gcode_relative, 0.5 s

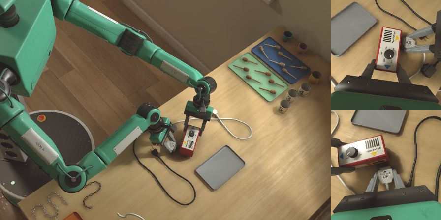R 700 -111 18, 50 -8 -86, -16 -99 -1, 39. L 779 -29 38, -5 -50 -86, -100 8 0, 58. Camera 736 -948 1546, -5 55 -83, 98 20 7

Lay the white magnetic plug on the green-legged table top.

T1 G91 G1 X-9.0 Y-12.5 Z-5.0 A0.0 B0.3 C-4.7 S29.4
T2 G91 G1 X0.0 Y-0.1 Z0.0 A0.0 B0.0 C0.0 S47.7
